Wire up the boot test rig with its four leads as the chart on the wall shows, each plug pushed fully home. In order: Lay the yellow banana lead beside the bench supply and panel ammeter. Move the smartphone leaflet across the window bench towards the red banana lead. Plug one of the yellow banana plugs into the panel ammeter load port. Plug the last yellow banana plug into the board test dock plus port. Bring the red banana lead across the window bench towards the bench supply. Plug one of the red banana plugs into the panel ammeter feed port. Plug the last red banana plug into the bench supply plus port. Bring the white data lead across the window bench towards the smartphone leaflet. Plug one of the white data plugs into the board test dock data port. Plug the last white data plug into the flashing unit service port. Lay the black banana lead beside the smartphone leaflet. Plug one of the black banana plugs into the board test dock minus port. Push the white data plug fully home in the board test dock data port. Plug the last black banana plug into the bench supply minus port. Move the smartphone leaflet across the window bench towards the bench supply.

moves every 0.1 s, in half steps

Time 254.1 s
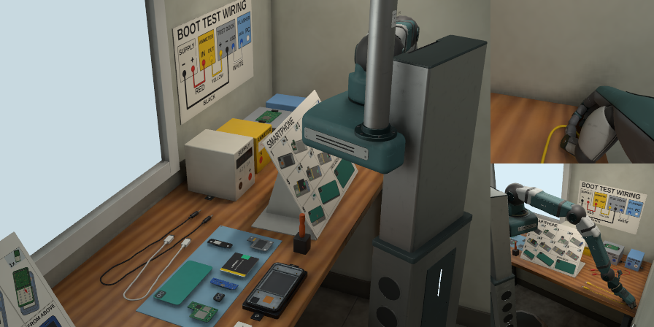C527 R633733768474591532576499565000t518538605i519552606m506543573e607616682

Rt501515492i503487491m500500497
Ri503486491m500500497
R498498499t501515491m500500497
R498488499t501516491m500500497
R500470500i503485490m500500497
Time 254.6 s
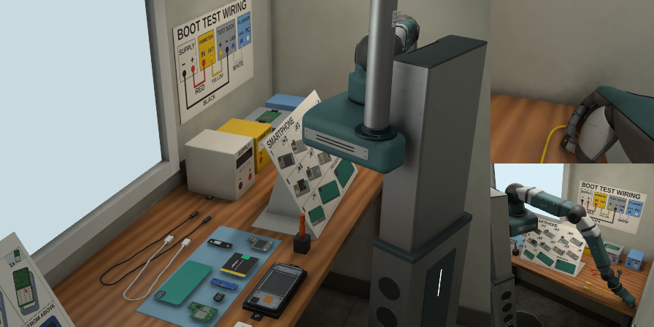C527 R633733768474591532576499565000t518538606i519551607m506543569e607615682

R499452497t501513493i502488492m500500497
R497438489498494495500t501509495i502491494m500500497
R492428477494488490500t500508496i501492495m500500497
R487410464491482484500t500509495
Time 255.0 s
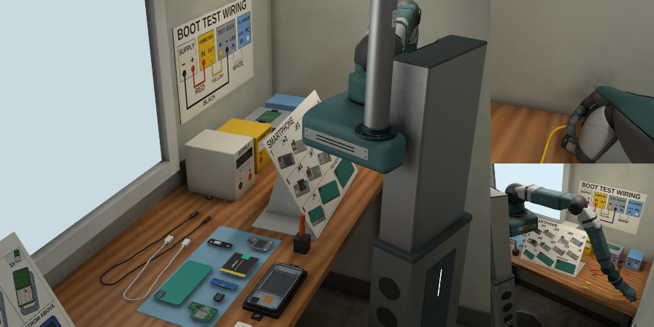C527 R632721766476592530573497568000t518538606i520551608m506543565e608602682

R481394454490476481500t501511494i502490493m500501498
R472388442489474478500t500513493i500488492
R463392433491474479500t500514491i501487490m500502499
R452406420492474480500t501516490i503485489
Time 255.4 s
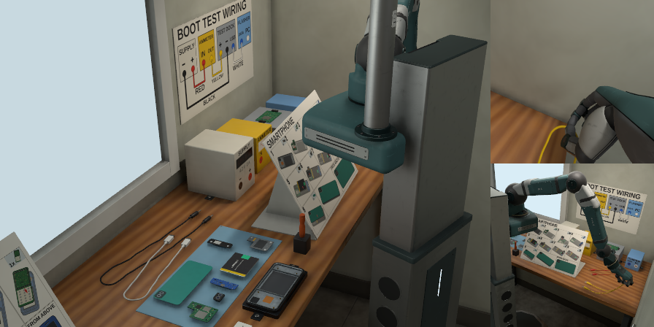C527 R629702756485596522562492578000t518539607i520551608m506544563e605576676

R441420410493474483500t502518488i504484487
R434432402495476484500
R432440398495476484500
R433446397497476485500
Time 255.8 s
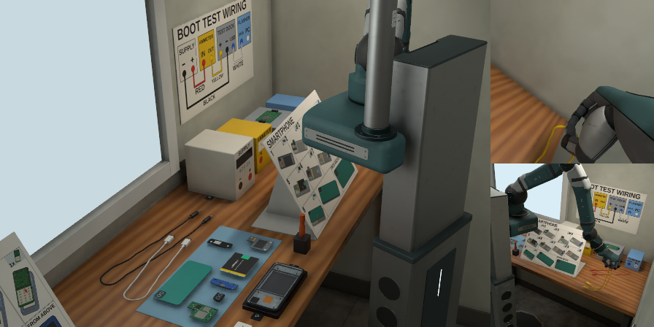C527 R616685734495598517544487589000t518539607i519551608m506545563e598555666

R437446401496478486500
R445448412495482488500
R455450427493484492500
R469454447491488495500
